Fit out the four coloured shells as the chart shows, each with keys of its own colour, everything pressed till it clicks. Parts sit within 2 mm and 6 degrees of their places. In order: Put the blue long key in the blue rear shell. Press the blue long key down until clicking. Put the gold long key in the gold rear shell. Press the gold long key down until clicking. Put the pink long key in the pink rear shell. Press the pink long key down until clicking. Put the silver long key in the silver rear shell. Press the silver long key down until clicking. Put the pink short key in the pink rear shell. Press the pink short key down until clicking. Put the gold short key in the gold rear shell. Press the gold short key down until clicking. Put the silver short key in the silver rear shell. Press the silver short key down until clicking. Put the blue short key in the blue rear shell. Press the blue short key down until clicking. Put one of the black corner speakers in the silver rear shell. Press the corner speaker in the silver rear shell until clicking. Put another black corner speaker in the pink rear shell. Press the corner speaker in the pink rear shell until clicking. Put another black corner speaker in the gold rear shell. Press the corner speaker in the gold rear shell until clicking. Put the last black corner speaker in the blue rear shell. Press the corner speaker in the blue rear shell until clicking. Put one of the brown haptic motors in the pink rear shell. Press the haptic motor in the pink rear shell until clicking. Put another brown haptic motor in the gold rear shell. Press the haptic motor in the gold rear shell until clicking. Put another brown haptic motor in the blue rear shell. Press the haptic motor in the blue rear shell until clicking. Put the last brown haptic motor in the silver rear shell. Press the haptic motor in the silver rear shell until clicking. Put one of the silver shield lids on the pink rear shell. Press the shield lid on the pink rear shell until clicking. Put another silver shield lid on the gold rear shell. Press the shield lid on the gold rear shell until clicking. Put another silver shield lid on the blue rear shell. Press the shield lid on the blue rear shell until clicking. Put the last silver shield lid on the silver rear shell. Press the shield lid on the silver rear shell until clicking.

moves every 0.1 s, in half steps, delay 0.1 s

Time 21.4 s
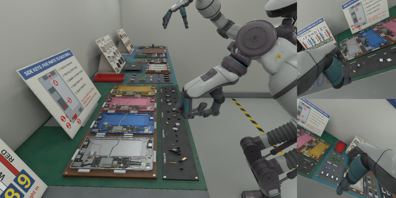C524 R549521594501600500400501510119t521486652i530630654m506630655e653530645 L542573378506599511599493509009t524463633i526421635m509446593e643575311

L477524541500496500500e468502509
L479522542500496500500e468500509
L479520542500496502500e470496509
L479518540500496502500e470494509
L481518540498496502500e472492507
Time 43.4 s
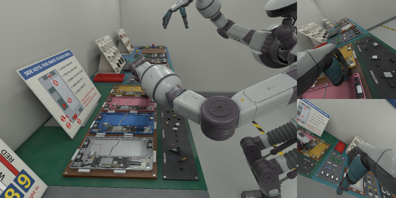C524 R549521594501600500400501510119t521486652i530630654m506630655e653530645 L503608511510599512508511401000t524452633i528435636m509444579e562580389

hold
Lt500502500i500497500m500501502
Lt500505500i499494500m500501507
Lt500503500m500500507
Lt500501500m500500508
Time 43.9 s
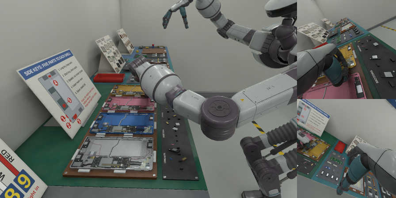C524 R549521594501600500400501510119t521486652i530630654m506630655e653530645 L503608511510599512508511401000t524455633i527431636m509446582e562580389

L500500500500500502500m500500507
L500498502500502506500m500500503
L500494504500504508500m500500503
L498494512502502508500
L496496518502502506500
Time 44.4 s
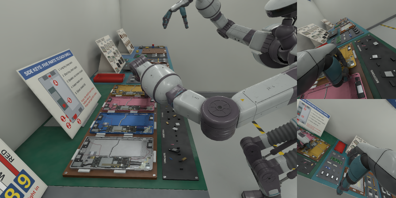C524 R549521594501600500400501510119t521486652i530630654m506630655e653530645 L502608511507599512507511401000t524456633i527428636m509446591e562580389

L496502514
L498504506500500502500
L498506500
L500508498
L500512500
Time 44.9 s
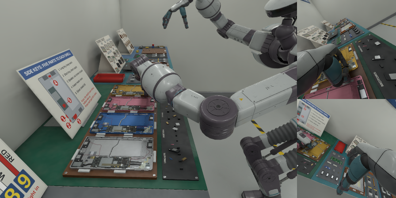C524 R549521594501600500400501510119t521486652i530630654m506630655e653530645 L501608514504599512506512401000t524455633i527428636m509446592e561580390

L500516500e500500498
L500518502
L500518502t500502502
L500518502t500503503
hold
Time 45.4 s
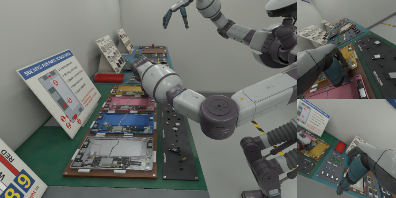C524 R549521593500600500400500510119t521486652i530630654m506630655e653530645 L501609513503599512506512401000t524454631i527428636m509446592e561580390

Lt500503504
hold
L500514502t500504504
L500502502
L502486502500502500500t500505504i500499499
L510474508500508500500t501505504
L520466518500516500500t500502501
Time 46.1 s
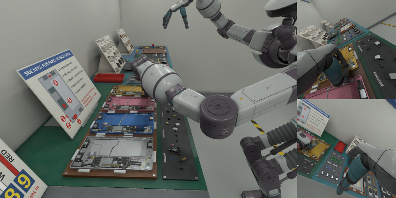C524 R549521594501600500400501510119t521486652i530630654m506630655e653530645 L502608514504599512505512401000t524457634i527428636m509446592e561579390

L529476529500526502500t500498498
L535490533498534502500
L541500537498538502500t500498498
L541500539498540502500e487490548
L543500539498540502500
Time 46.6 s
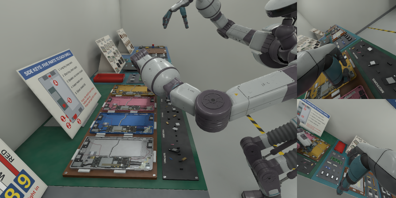C524 R549521594501600500400501510119t521486652i530630654m506630655e653530645 L509603520504599510481511402000t524457634i527427635m509446592e559578399

L543498539498538502500
L543502539498538502500
L541506537498538504500
L539508535498540504500
L533512531498538502500
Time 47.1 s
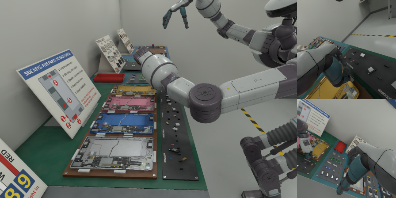C524 R549521594501600500400501510119t521486652i530630654m506630655e653530645 L521604530504600507448509415000t524457633i527427635m509446592e556577412

L523520523498528502500
L518524514498518500500
L508518506500510500500
L502506502e498496502
L500500500
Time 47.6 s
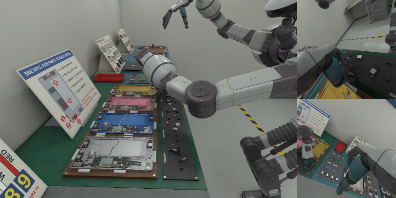C524 R549521594501600500400501510119t521486652i530630654m506630655e653530645 L526608535504600506430507429000t524457633i527427635m509446592e556578422

hold
L502502500
L510502500
L520504500500502500500
L522506501
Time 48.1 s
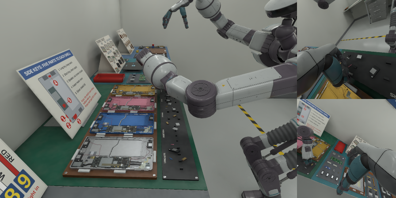C524 R549521594501600500400501510119t521486652i530630654m506630655e653530645 L527608536504600506430507429000t524457633i527427635m509446592e555577421

L518508500
L510510500
L504512500
L500512500
L500512502
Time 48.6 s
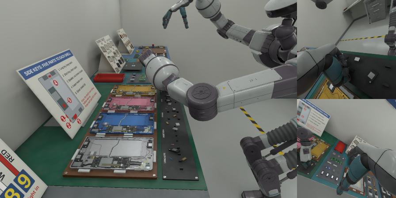C524 R549521594501600500400501510119t521486652i530630654m506630655e653530645 L531611535504600506429507430000t524457633i527427635m509446592e556580419

hold
L500504500
Li500501500
Lt500496500i501504500
hold
Li500504501
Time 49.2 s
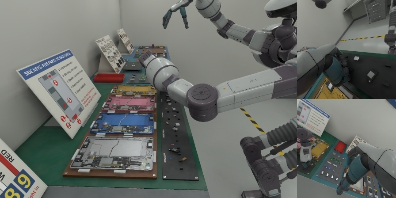C524 R549521594501600500400501510119t521486652i530630654m506630655e653530645 L531612535504600506429507430000t524454633i527429635m509446592e556580419

Lt500497501i500504501
Li500504501
Lt500497500
Lt500499499i500502499
Lt501497497i501504497m500500497
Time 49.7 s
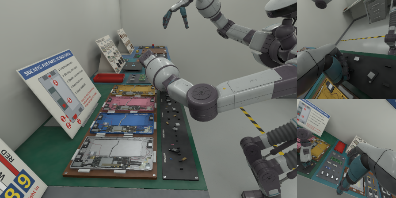C524 R549521594500600500400500510119t521486652i530630654m506630655e653530645 L531611536504600506429507430000t524451634i528433636m509446592e556580420

Lt501495497i501506497m500501496
Lm500500496
Lm500500496
Lt501494497m500500496
Lm500500496
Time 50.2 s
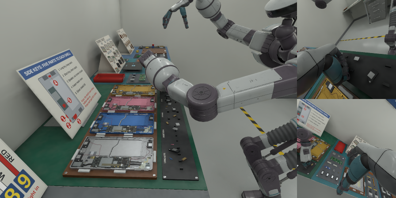C524 R549521594500600500400501510119t521486652i530630654m506630655e653530645 L531611536504600506429507430000t524452633i528434635m509446587e556580420

hold
L498502500m500500496
L500492500
L500480496m500500497
L501472476500498500500i501506497m500499498
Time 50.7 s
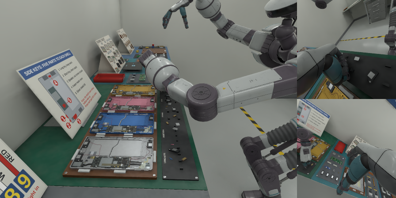C524 R549521594501600500400501510119t521486652i530630654m506630655e653530645 L531610536504600506429507430000t524452633i528434635m509446581e556580420

L501472450498494500500e501488446
L502480420498484498500e508496412
L502488400498476498500e519506386
L503498388498470498500e527512375
L501500388498468498500e535510375
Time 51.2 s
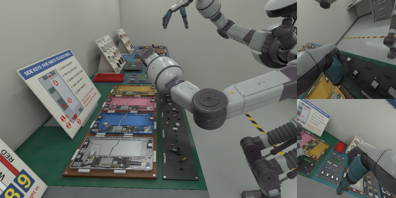C524 R549521594500600500400500510119t521486652i530630654m506630655e653530645 L531605518503600505439506421000t524452633i528434635m509445580e558579403

L497502388498468496500e541506379
L493500388498468496500e545502385
L485500388498466496500e547496391
L475502391498464496500
L458502397498464496500
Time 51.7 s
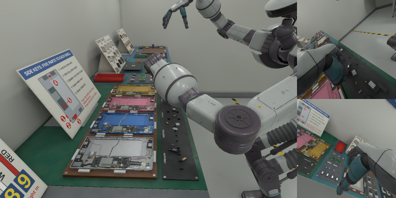C524 R549521594500600500400500510119t521486652i530630654m506630655e653530645 L529605488504600504466506406000t524452633i528434636m509445580e569580372

L444502403498464496500
L428502418498466496500
L416502432498468498500e513484474
L413504450498472498500e500484492
L419504462498474500500e494488502
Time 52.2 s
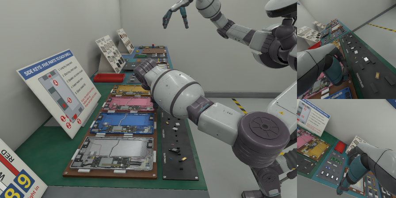C524 R549521594500600500400500510119t521486652i530630654m506630655e653530645 L512606467506600505496505400000t524452633i528434636m509445580e577578357

L438506479498484500500e492496510
L458506487498492502500e492496510
L478504495
L492502500500498502500
hold
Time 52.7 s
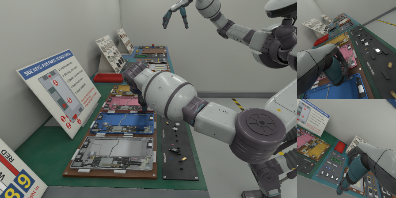C524 R549521594501600500400501510119t521486652i530630654m506630655e653530645 L500607462506600505507504400000t524452633i528434636m509445580e576576358

hold
L500504500
L500506500
L498508500
L498508500
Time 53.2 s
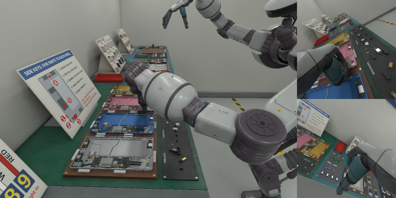C524 R549521594501600500400501510119t521486652i530630654m506630655e653530645 L500608462506600505507505400000t524452633i528434636m509445580e576576358

L498506500
L496502502t500495498i501505497m500499499
Lt500498499i500502499m500500499
Lt500501500i500499500m500501500
L498500500m500501501
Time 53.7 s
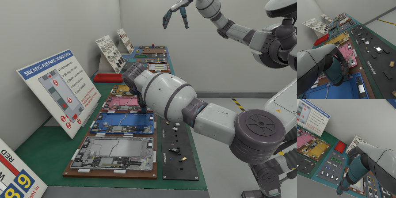C524 R549521594500600500400501510119t521486652i530630654m506630655e653530645 L499609462506600505507505400000t524452633i528434635m509444579e576577358

Lt500502500i499497500m500500503
Lt500503500i499496500m500500503
Lt500504500i499495500m500500504
Lt500502500m500501507
Lm499500507
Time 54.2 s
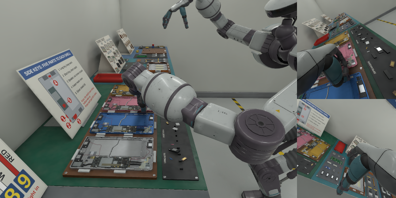C524 R549521594501600500400501510119t521486652i530630654m506630655e653530645 L499609462506600505507505400000t524456633i527429635m509445583e575577359

L500496500506502502500m499500507
L502492502510502504500m500500503
L504494510510502504500m500500503
L506498516508502502500
L502500514
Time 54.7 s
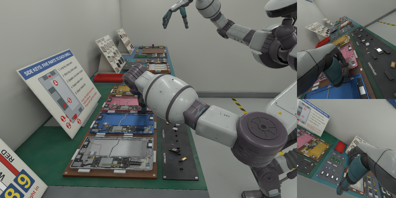C524 R549521594500600500400501510119t521486652i530630654m506630655e653530645 L499608464503599511506511401000t524456633i527428636m509446592e577578358

L500504506
L500508500
L500510498
L500512500
L500516502
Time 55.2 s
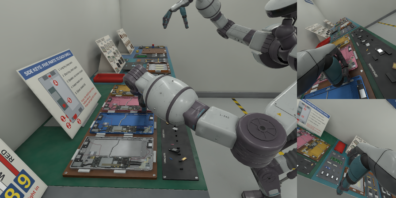C524 R549521594500600500400500510119t521486652i530630654m506630655e653530645 L499608465503599512506512401000t524455632i527428636m508446592e577579358

L500518502
L500518502t500501502
L500516500
Lt500502503
L500516502
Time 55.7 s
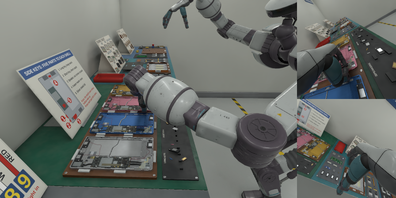C524 R549521594500600500400500510119t521486652i530630654m506630655e653530645 L499609465503599512506512401000t524454631i527428636m508446592e577580358

Lt500503504
hold
L500514502t500504504
L500500502
L502484506t500507504i500498500
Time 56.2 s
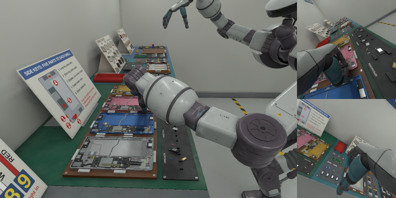C524 R549521594500600500400500510119t521486652i530630654m506630655e653530645 L499609465503599512506512401000t524454632i527428636m508446592e577580358

L510472520502502500500t499511503i499494500e492486504
L519464538500504500500t500508500i499493500e486482512
L532472567500508500500t500503498e477490529
L542482589500510500500t501499498e473498541
L546494601498510500500e473502547
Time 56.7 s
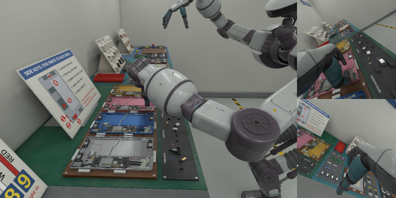C524 R549521594500600500400500510119t521486652i530630654m506630655e653530645 L504602475504599512502512401011t524464634i526421636m508446592e574577361

L548494601498508500500t500499499e471504553
L548496601500508500500e473504555
L548498601500508500500
L548500601500508500500
L548502601500508500500
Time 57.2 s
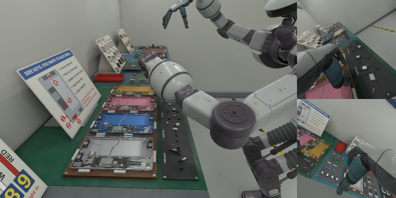C524 R549521594501600500400501510119t521486652i530630654m506630655e653530645 L517601501505599510494510401010t524463633i526420636m508446592e566578375

L548504601500508500500e474502567
L548502601500510500500e474498571
L548504601500510500500e478500576
L548508599498510500500e482504578
L542514591498510502500e486506574
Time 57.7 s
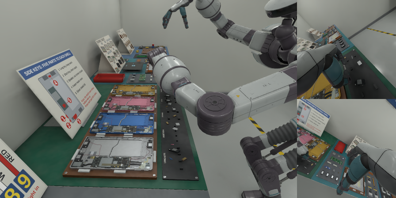C524 R549521594501600500400501510119t521486652i530630654m506630655e653530645 L530602528506599508486509401010t524463633i526420636m508446592e560579394

L534522577500510502500e490510564
L523528551
L513530526500504500500
L504520508
hold
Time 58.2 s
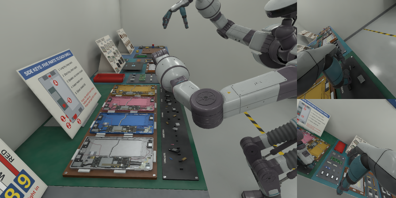C524 R549521594501600500400501510119t521486652i530630654m506630655e653530645 L536608542506600507479508402010t524463633i526420636m508446593e558581408

L500500500
hold
L502500500
L508502500
L514504500
L512510500
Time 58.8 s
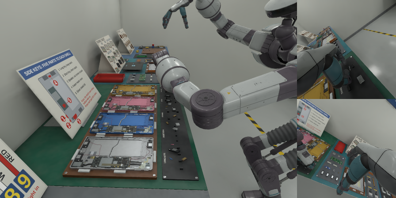C524 R549521594501600500400501510119t521486652i530630654m506630655e653530645 L537609542506600507479508402010t524463633i526420636m508446593e558582408

L506512500
L502512500
L502508502
L502504508
L504502512
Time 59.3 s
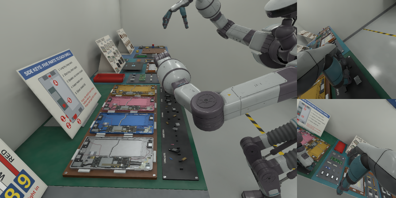C524 R549521594501600500400501510119t521486652i530630654m506630655e653530645 L539611543506600507479508402010t524463633i526420636m508446593e558583408

L506502516
L506502516
L506502516
L504500514
L502498508t500500501
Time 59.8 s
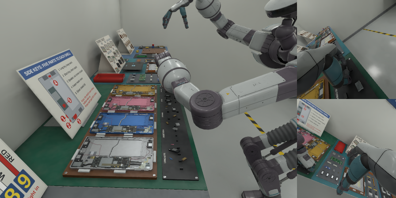C524 R549521594501600500400501510119t521486652i530630654m506630655e653530645 L540611546506600507479508402009t524463633i526420636m508446593e558583411

L500496502
hold
L500496500
L500498500
hold
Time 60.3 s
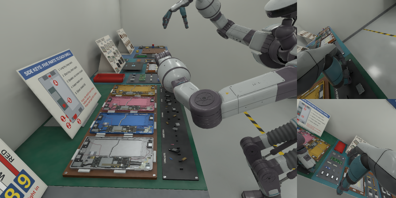C524 R549521594501600500400501510119t521486652i530630654m506630655e653530645 L540611547506600507479508402010t524463634i526420636m508446593e558583412

hold
L500496500
L500490500t500498500i500502500
L500482502500510500500t500495500i501505500e494484508
L500478502500522500500i501505500
L498484504500530502500i501505500
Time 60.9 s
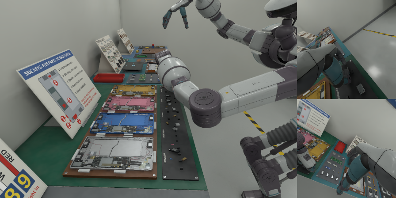C524 R549521594501600500400501510119t521486652i530630654m506630655e653530645 L540609547506600507477508403006t524461634i526422636m508446592e557582413

L500494504500536502500t500497500i500503500
L500498504498540502500t500501499i500501499
L500498504498540500500t500498498i500504498m500500498
L500500504498540500500t500499500i500501500m500500501
L500500504498540502500t500498500i500501500m500500501e497482548
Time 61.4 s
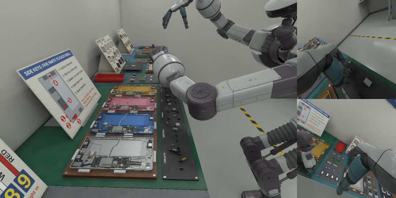C524 R549521594501600500400501510119t521486652i530630654m506630655e653530645 L540606548506600505447507415001t524458633i527428635m508446592e556579422

L500500506498540502500i500498501
L500500506500540502500
L500502504500540502500
L500500504498540502500
L500500504498538502500e499474548
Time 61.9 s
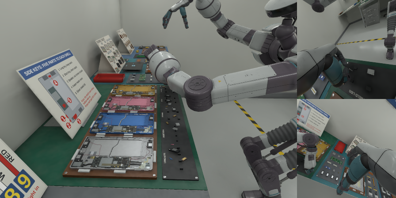C524 R549521594501600500400501510119t521486652i530630654m506630655e653530645 L540607549506600503420506440000t524456633i527427635m508446593e556576435

L502500504498538504500
L500500502500540504500e499468544
L502500502500540502500e497454540
L500500504500540502500e495438536
L500500504500538502500e495434536
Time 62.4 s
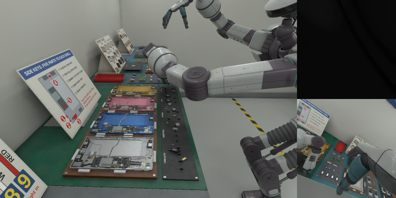C524 R549521594501600500400501510119t521486652i530630654m506630655e653530645 L540607550504600501404504472000t524456633i527427635m508446593e555568446

L500502502500536502500e499442534
L500504500500532502500e501454532
hold
L500502500500506500500
hold
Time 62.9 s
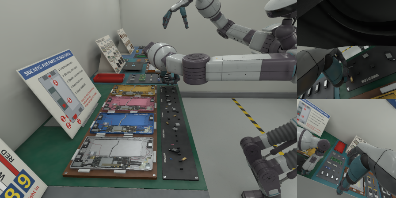C524 R549521594501600500400501510119t521486652i530630654m506630655e653530645 L540608550503600501400503501000t524456633i527427635m508446593e555556454

hold
L504500492500512500500e498480502
L510502486500520500500i500501500e498474498
L510506484500516500500e498482490
L506512488500506500500
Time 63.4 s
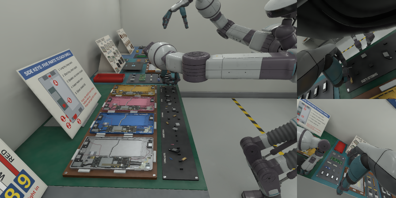C524 R549521594501600500400501510119t521486652i530630654m506630655e653530645 L541608549503600501400503509000t524456633i527427635m508446593e555553454

L502514492
L500516498
L500514500
L500512500
L500508500
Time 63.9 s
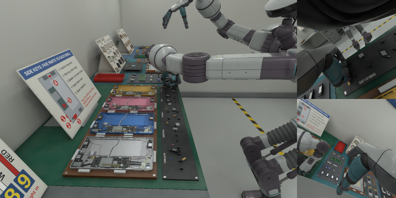C524 R549521594501600500400501510119t521486652i530630654m506630655e653530645 L542611547503600501401503512000t524456633i527428635m508446593e555554452

hold
hold
Lt500499500i500501500
Lt500496500i500504500
hold
Lt500496501i500504501
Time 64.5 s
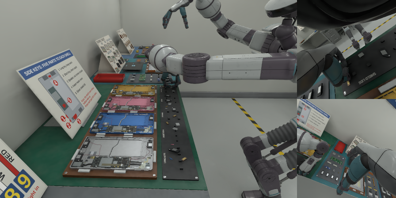C524 R549521594501600500400501510119t521486652i530630654m506630655e653530645 L542612547503600500401503512000t524454633i527431635m508446593e555554452

Lt500497501i501504501
Lt500496500i500503501
Lt500499499i500501500
Lt500497497i500503498m500500497
Lt501494496i501505497m500501496
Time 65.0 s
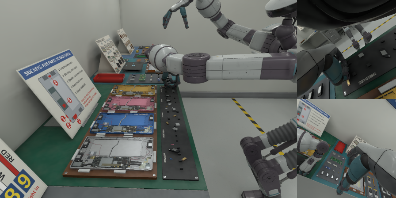C524 R549521594500600500400500510119t521486652i530630654m506630655e653530645 L542612547503600500401503512000t524451634i528434635m508446593e555554452

Lm500500496
Lm500500496
Lm500500496
Lm500500496
hold
